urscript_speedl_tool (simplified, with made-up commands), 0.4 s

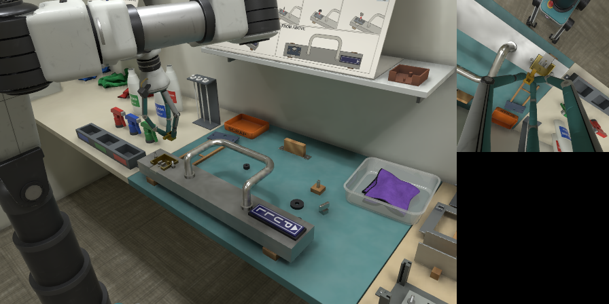R -221 496 949, 5 100 6, -77 0 64, 13, tips 0 -24 201, 6 5 200, -6 5 200. Base. Camera 672, -4 52 85, 100 8 0

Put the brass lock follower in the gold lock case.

speedl(in_tool([0.018, 0.041, 0.140, 0.00, -0.01, 0.07]), a=5)
rq_move(255)
set_thumb([0.000, 0.000, 0.000])
set_index([0.000, 0.000, 0.000])
set_middle([0.000, 0.000, 0.000])
set_base([0.000, 0.000, 0.000])
